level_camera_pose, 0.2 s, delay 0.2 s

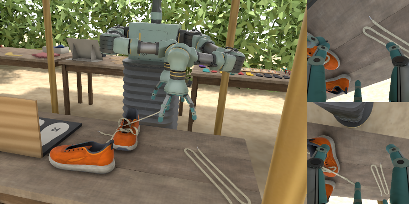R 85 366 1119, -1 100 -1, 83 1 -56, 142, tips 0 -82 146, 71 41 146, -70 40 147. L 100 365 945, -1 100 0, 97 1 -23, 142, tips 0 82 147, 71 -41 147, -71 -41 147. Base. Camera 535, 1 32 95, 100 -5 0
R521592530499600499583501444142t500500500i500500500m500500500 L525591486499600500597501477142t500500500i500500500m500500500 B500500500

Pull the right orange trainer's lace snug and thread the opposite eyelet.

R525608528500600498583499445142m483510489 L529608487500600501597500476142i518495490
